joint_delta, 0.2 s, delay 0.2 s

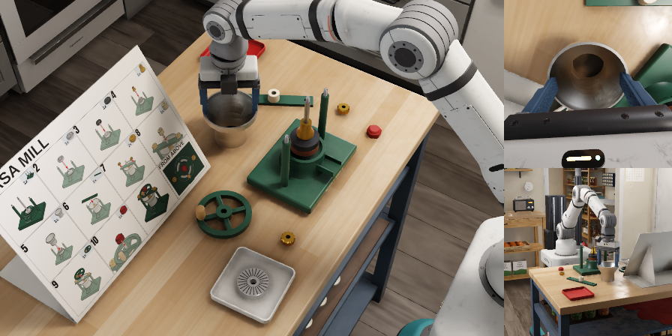R joints 1 42 71 0 67 -124, 711 -15 90, 0 0 -100, -84 -54 0, 91. Torso joints 442. Base. Camera 142 834 1116, 33 -55 -77, -86 -52 0

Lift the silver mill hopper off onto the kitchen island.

R500500502500497498481 B500500500
